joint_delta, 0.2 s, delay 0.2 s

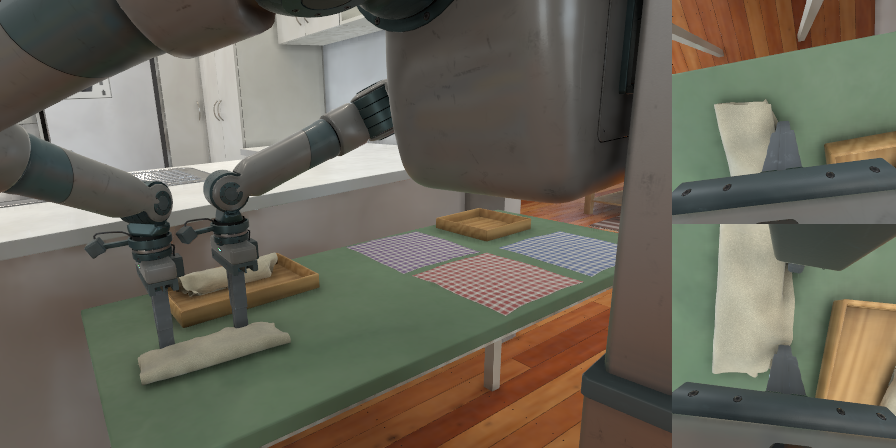R joints 73 3 -106 75 77 -69 -4, 582 69 13, 0 0 -100, 99 -16 0, 0. L joints 74 34 -107 90 76 -65 -38, 601 207 13, 0 0 -100, 99 -16 0, 0. Torso joints 739. Base. Camera -175 437 413, 75 -61 -25, -64 -76 -5

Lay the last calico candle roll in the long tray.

R498497503476504502479500 L498491504478506502486501 B500500500
